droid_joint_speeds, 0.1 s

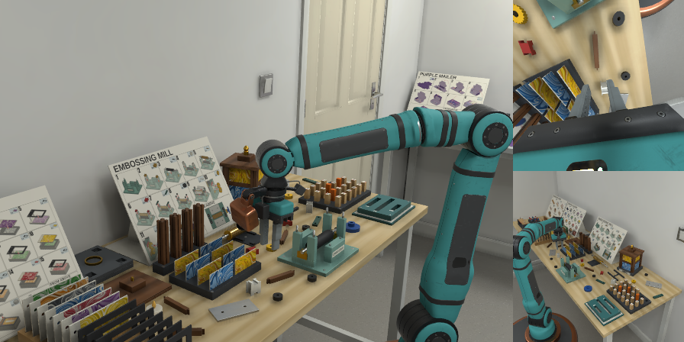R joints -33 -13 114 1 77 -36, 452 256 121, 1 3 -100, -93 37 0, 30. Base. Camera -58 1508 756, 38 -87 -31, -91 -41 2

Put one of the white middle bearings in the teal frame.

[-0.16, 0.22, 0.05, -0.05, -0.23, 0.28, 0.72, 0.000, 0.000, 0.00]
